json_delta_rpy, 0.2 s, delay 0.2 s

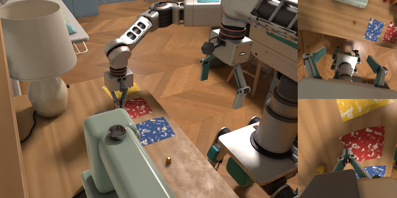R 680 -275 777, 0 0 -100, -100 -3 0, 1. L 495 68 1030, 0 0 -100, 0 -100 0, 144. Camera 979 562 1483, -37 -72 -59, -90 44 3

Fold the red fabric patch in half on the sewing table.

{"right": {"position": {"x": -14.0, "y": 0.0, "z": 17.5}, "rotation": {"roll": 0.0, "pitch": -0.9, "yaw": -0.1}, "grip": 0.00}}
